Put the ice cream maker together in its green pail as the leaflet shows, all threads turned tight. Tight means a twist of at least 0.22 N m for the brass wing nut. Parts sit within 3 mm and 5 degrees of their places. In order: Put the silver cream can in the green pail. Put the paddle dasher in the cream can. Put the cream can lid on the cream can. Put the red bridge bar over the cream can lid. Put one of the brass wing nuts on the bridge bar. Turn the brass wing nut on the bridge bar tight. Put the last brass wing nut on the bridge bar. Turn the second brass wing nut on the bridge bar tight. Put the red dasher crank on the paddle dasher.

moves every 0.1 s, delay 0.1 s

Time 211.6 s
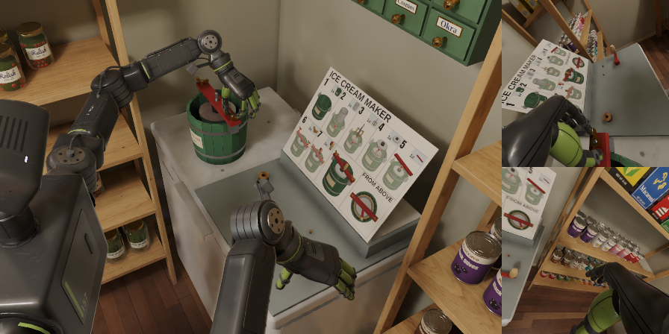C544 R530677360500600499600501507096t515488623i521606624m504606625r487607622l472604602e486649286 L492696513500600500418500557038t519491624i520452622m504422625r487422622l473420609e408664499

L498499497500497500500t494497500i501501499
L499499499500481500500t498500500i500501500
L499497501500467500500t500502500i500499500m500499500r500499500l500499500
L499485501500475500500t501504500i500496501m500496500r500496500l500496500
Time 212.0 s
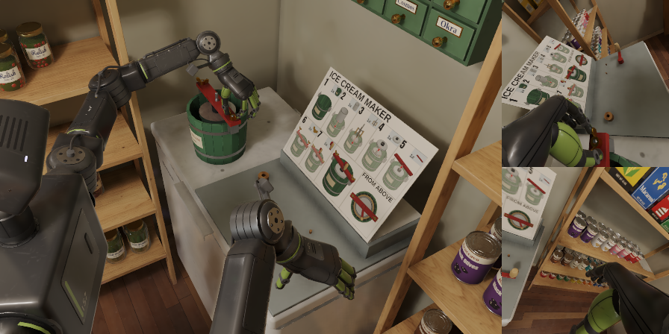C544 R530677360500600499600501507096t515488623i521606624m504606625r487607622l472604602e486649286 L492696514500600500412500547038t518490624i521452621m504422625r487422622l473420609e405663499

L500474497500489500500t502506500i500494501m500495500r500495500l500495500
L507476483500494500500t500501500i500491502m500499500r500499500l500498500
L513486468501492500500t498495500i500479503
L517501455502489500500t497493500i500477503l500501500
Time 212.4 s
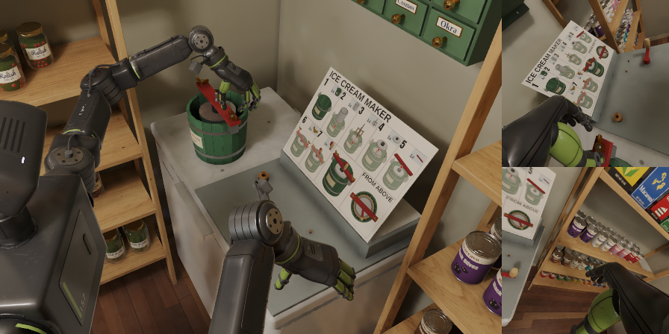C544 R529677360500600499600500507096t515488623i521606624m504606625r487607622l472604602e486649286 L493688511500600500403500524047t519494624i521445623m504418625r487418622l473416609e403663499

L519515447501488500500t497495500i500482501
L520524444501488500500t498497500i500491500l500501500
L520527445501487500500i500496500
L520528446501487500500
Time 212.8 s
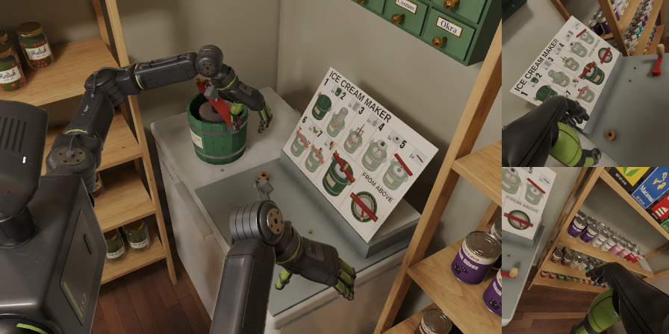C544 R529677360500600499600500507096t515488623i521606624m504606625r487607622l472604602e486649286 L502693490499600502400499508052t516488624i521422625m504420625r487419622l473417609e406664499

L521527446501487499500e534508497
L521527446501487499500e540508494
L520526446501488500500
L520527445500488500500
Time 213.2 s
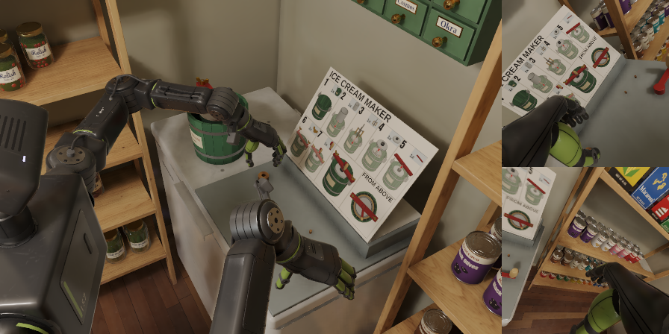C544 R529677360500600499600501507096t515488623i521606624m504606625r487607622l472604602e486649286 L512708465498600504401499486052t515487624i521420625m504420625r487419622l473417609e425669496

L520527445500487500500
L520528445501487500500
L519528446501487500500
L519526449501488500500
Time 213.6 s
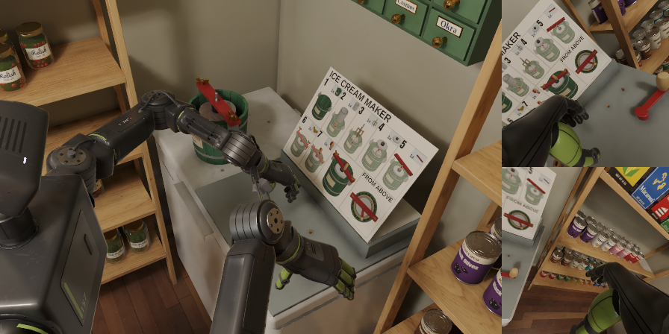C544 R529677360500600499600500507096t515488623i521606624m504606625r487607622l472604602e486649286 L522720441497600504405498468052t515487624i521420625m504420625r487419622l473417609e448677485

L517524452501489500500e543514461
L513518462501491499500e532512466
L509511474501494499500e521509475
L503506487
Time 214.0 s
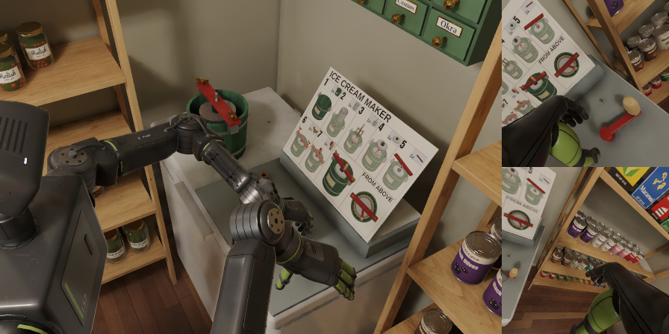C544 R530677360500600499600500507096t515488623i521606624m504606625r487607622l472604602e486649287 L528729425496600505411499455052t515487624i521420625m504420625r487419622l473417609e461682473

hold
hold
hold
hold
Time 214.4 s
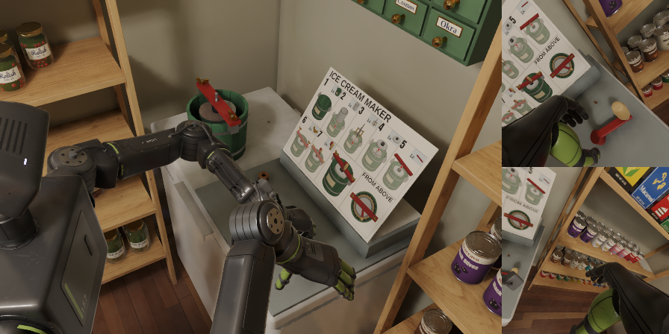C544 R529677360500600499600500507096t515488623i521606624m504606625r487607622l472604602e486649286 L529731421496600505412499453052t515487624i521420625m504420625r487419622l473417609e463683470

hold
hold
L500499500
hold
hold
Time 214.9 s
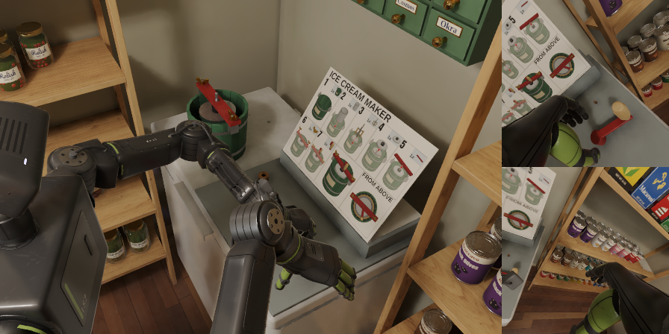C544 R529677360500600499600500507096t515488623i521606624m504606625r487607622l472604602e486649286 L530731422496600505412499453052t515487624i521420625m504420625r487419622l473417609e463683470

hold
L498510498t500495500i500505500m500504500r500505500l500506500
L497521498
L498525498t500495500i500505500m500504500r500505500l500506500
L499520499500499499500t500496500i500505500m500504500r500505500l500506500
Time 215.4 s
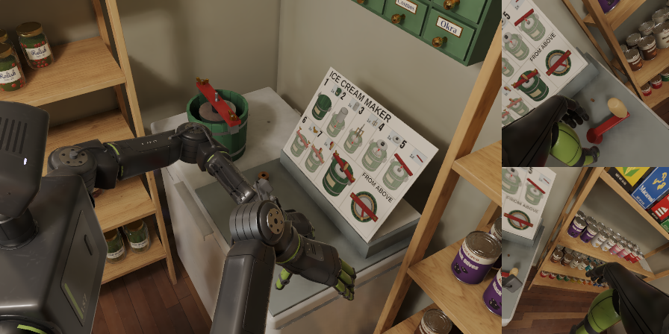C544 R529677360500600499600500507096t515488623i521606624m504606625r487607622l472604602e486649286 L529736421496600505412499453045t515484624i521424625m504423625r487423622l473422609e463686469

L499511499t500496500i500505500m500504500r500505500l500506500
Lt499496500i500505500m500504500r500505500l500505500
Lt499496500i500505500m500504500r500505500l500505500
Lt500496500i500505500m500504501r500505500l500505500
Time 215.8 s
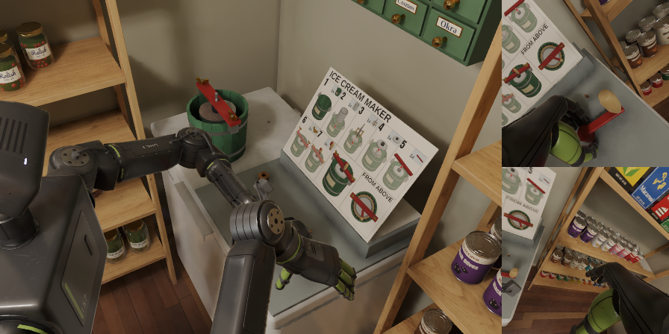C544 R529677360500600499600500507096t515488623i521606624m504606625r487607622l472604602e486649287 L529742421497600505412499452035t515479624i521430625m504428625r487429622l473429609e462689469

L499499500t500495500i500505500m500504501r500505500l500505500
Lt500495500i500505500m500505500r500506500l500504500
Lt500495500i500505500m500506500r500506500l500504500
Lt500495500i500501500m500501500r500506500l500504500
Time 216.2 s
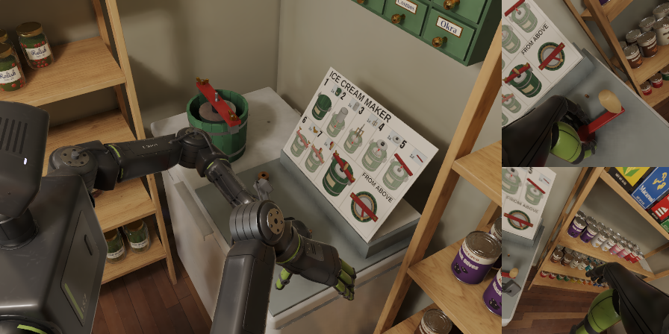C544 R529677360500600499600500507096t515488623i521606624m504606625r487607622l472604602e486649287 L529742421497600505412500452023t515473625i521436626m504433626r487437622l473436609e462689469

Lt500495500i500499500r500506500l500504500
Lt500496499i500504499m500504499r500503500
Lt501487496i500510497m500507498
Lt502479492i499515495m500510496
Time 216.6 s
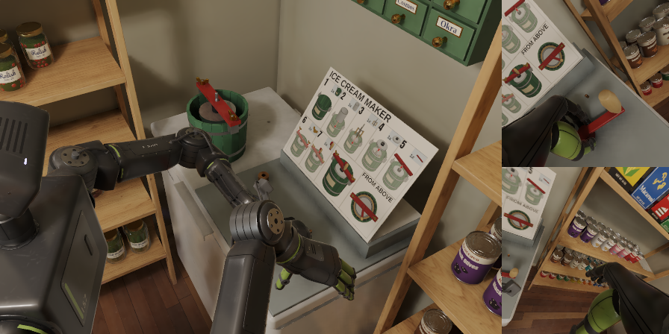C544 R529677360500600499600500507096t515488623i521606624m504606625r487607622l472604602e486649286 L529742421497600505412500452019t515470625i521437626m504433626r487443622l472440609e462689469

Lt502477491i499515495m501510496
Lt501485495i499511497m501508497
hold
hold
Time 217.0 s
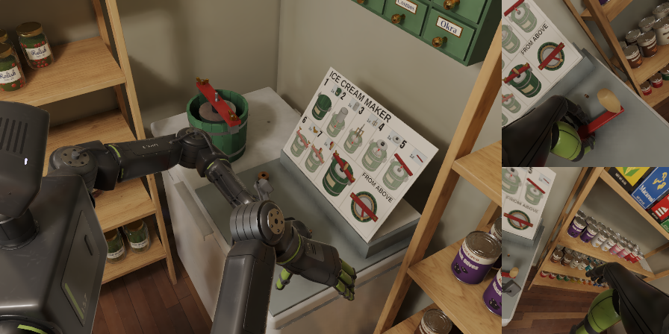C544 R529677360500600499600501507096t515488623i521606624m504606625r487607622l472604602e486649286 L529742421497600505412499452016t516468624i521438625m504434626r487443622l473440609e462689469

Lt501483494i499512496
Lt501480493i499513496m500509497
Lt502478492i499514495m501510497
L499496500m501510496
L499493500
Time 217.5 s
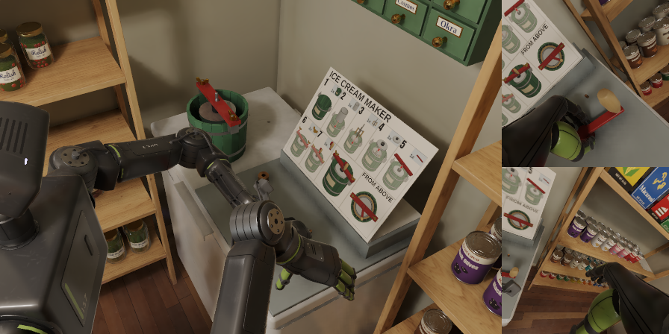C544 R529677360500600499600500507096t515488623i521606624m504606625r487607622l472604602e486649286 L529742421497600505412499452016t515468624i521438626m504434626r487443622l473440609e462688469

L499485500
L497477503500501500500
L491473517500503500500t501482494i499512496m500509497e490485517
L485472532500506500500t500486495i499510496m500508497e477480531
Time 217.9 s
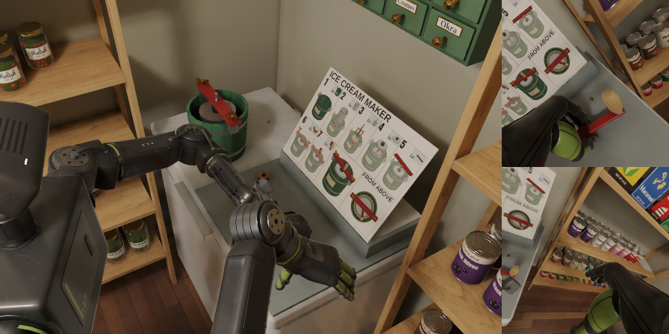C544 R529677360500600499600500507096t515488623i521606624m504606625r487607622l472604602e486649286 L528735422497600505411499454016t516468624i521439626m504434626r487443622l473440609e462686470

L481469544499508500500t501484495i500511496
L478467549499508500500t501482494i500512496m501509497
L477467551499508500500t502479492i499512496
L477467551499509500500t502478492
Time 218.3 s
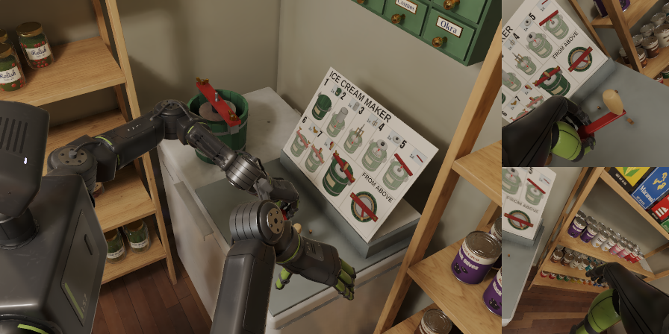C544 R529677360500600499600500507096t515488623i521606624m504606625r487607622l472604602e486649286 L520722442497600505407499464016t515468624i522440625m503435626r487443622l473440609e448678485

L477466550499509500500t502477491i499514495m501511496r500501500l500502500
L477466550499508500500i499514495
L477467550499508500500
L476467551499509500500
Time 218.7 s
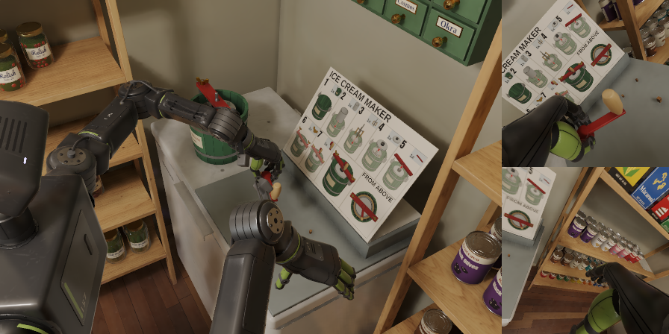C544 R529677360500600499600500507096t515488623i521606624m504606625r487607622l472604602e486649286 L510709464498600504403499476015t515467624i522440625m503434626r487443622l472442609e425670496

L476467551499509500500
L477467551499509500500
L477467550500509500500
L476469551500509500500
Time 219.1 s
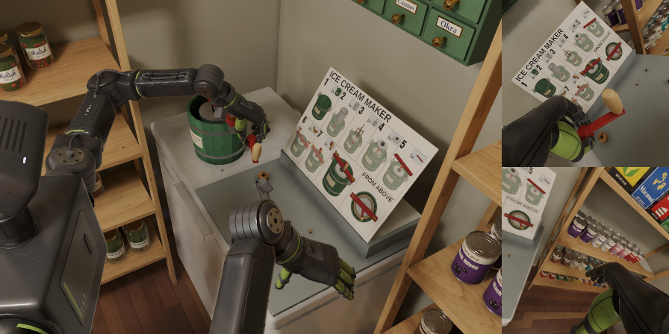C544 R529677360500600499600500507096t515488623i521606624m504606625r487607622l472604602e486649286 L501695486499600502401499489015t515467624i521440625m503434626r487444622l472442609e406664499

L475475553499509500500
L474482555499509500500
L474488557500510500500
L474493557500510500500
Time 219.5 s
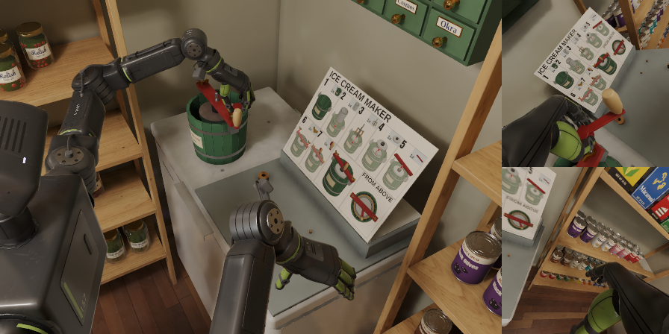C544 R529677360500600499600500507096t515488623i521606624m504606625r487607622l472604602e486649286 L490685510500600501400500502015t515467624i521440625m503434626r487444622l472442609e397662499

L475495555499510500500
L476495550500509500500
L481496539500507500500
L487497526500505501500
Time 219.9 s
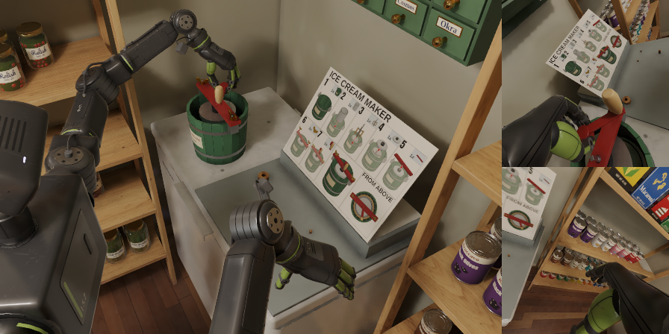C544 R529677360500600499600500507096t515488623i521606624m504606625r487607622l472604602e486649286 L480684534501600500401501516015t515467624i521440625m503434626r487444622l472442609e399662499

L493498512
hold
L498498499501500500500
hold
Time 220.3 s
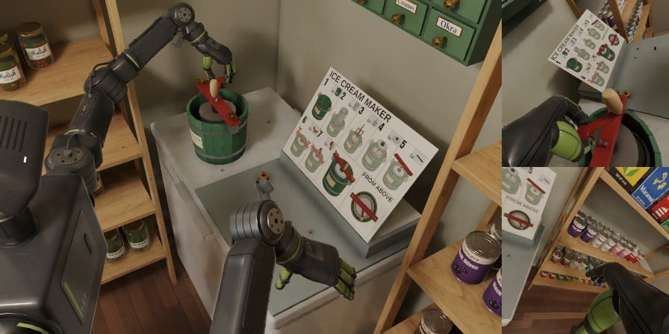C544 R529677360500600499600501507096t515488623i521606624m504606625r487607622l472604602e486649286 L478683539500600500402500519015t515467624i521440625m503434626r487444622l472442609e404662499

hold
hold
Lt501478492m501512496
L499498497
L499498497
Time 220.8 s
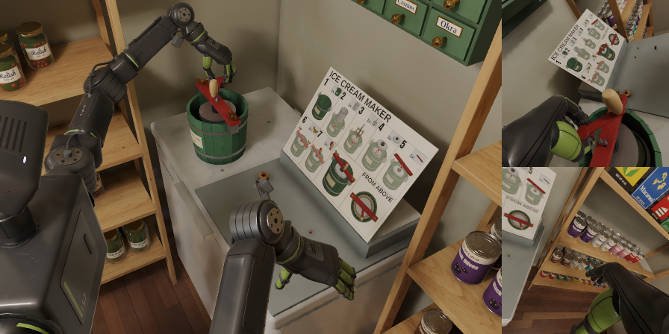C544 R529677360500600499600500507096t515488623i521606624m504606625r487607622l472604602e486649286 L478683539500600500402500519015t515467624i521440625m503434626r487444622l472442609e404662499

hold
hold
L496503497497500498500
L492507497494499497500
L490508498493499497500
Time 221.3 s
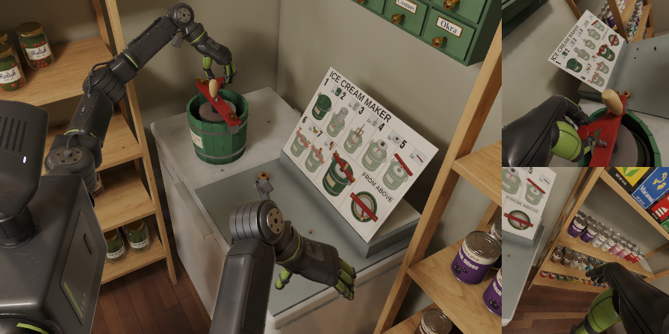C544 R529677360500600499600500507096t515488623i521606624m504606625r487607622l472604602e486649286 L477684538501600498402501519015t515468624i521440625m503434626r487444622l472442609e403662499

L490507498493499497500
L494505498
L497505498
L500505498
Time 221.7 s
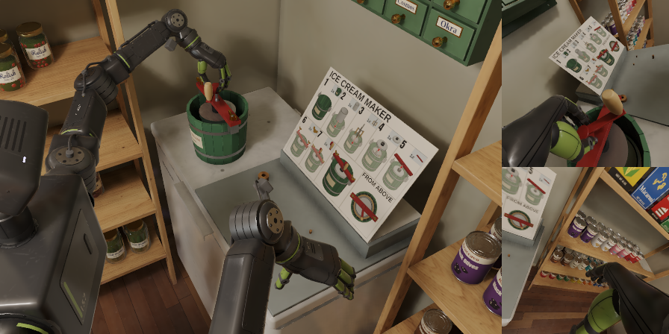C544 R529677360500600499600500507096t515488623i521606624m504606625r487607622l472604602e486649286 L474688538505599490402506517015t515468624i521440625m503434626r487444622l472442609e398662499

L499506498
hold
hold
hold
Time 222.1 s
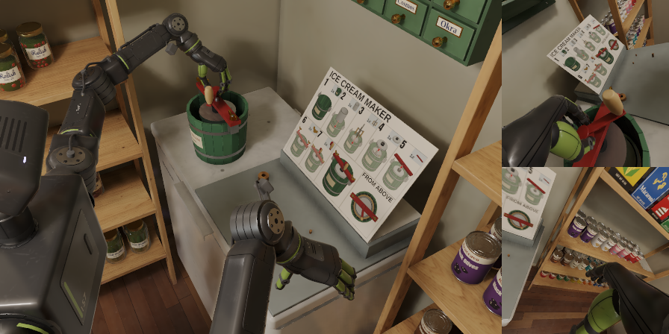C544 R529677360500600499600501507096t515488623i521606624m504606625r487607622l472604602e486649286 L474691537505599490402506517015t515468624i521440625m503434626r487444622l472442609e397661499

hold
L499501499500502500500
L499504499500505499500
L499503498501510499500
L498501498501514500500
